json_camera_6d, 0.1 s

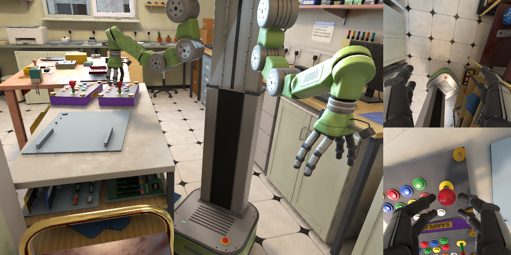R -420 -245 1436, -10 90 42, -15 40 -90, 42, tips 18 -29 146, 18 29 147, -18 29 147, -18 -29 147. L 353 94 687, -3 91 41, -93 12 -35, 126, tips 18 74 147, 18 -74 147, -18 -74 147, -18 74 147. Base. Camera 494, 3 -91 -41
{"right": {"position": [-0.420, -0.245, 1.436], "rotation": [0.983, 0.155, -0.097, -0.152, 0.400, -0.904], "gripper": 0.042, "thumb": [0.018, -0.029, 0.146], "index": [0.018, 0.029, 0.147], "middle": [-0.018, 0.029, 0.147], "ring": [-0.018, -0.029, 0.147]}, "left": {"position": [0.353, 0.094, 0.687], "rotation": [0.371, 0.393, -0.841, -0.928, 0.124, -0.351], "gripper": 0.126, "thumb": [0.018, 0.074, 0.147], "index": [0.018, -0.074, 0.147], "middle": [-0.018, -0.074, 0.147], "ring": [-0.018, 0.074, 0.147]}, "base": [0.000, 0.000, 0.000]}

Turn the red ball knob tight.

{"right": {"position": [-0.419, -0.242, 1.428], "rotation": [0.938, -0.045, 0.344, 0.332, 0.396, -0.856], "gripper": 0.042, "thumb": [0.018, -0.029, 0.146], "index": [0.018, 0.030, 0.147], "middle": [-0.018, 0.028, 0.146], "ring": [-0.018, -0.028, 0.146]}, "left": {"position": [0.353, 0.094, 0.687], "rotation": [0.371, 0.395, -0.841, -0.928, 0.123, -0.351], "gripper": 0.126, "thumb": [0.018, 0.074, 0.147], "index": [0.018, -0.074, 0.147], "middle": [-0.018, -0.074, 0.147], "ring": [-0.018, 0.074, 0.147]}, "base": [0.000, 0.000, 0.000]}
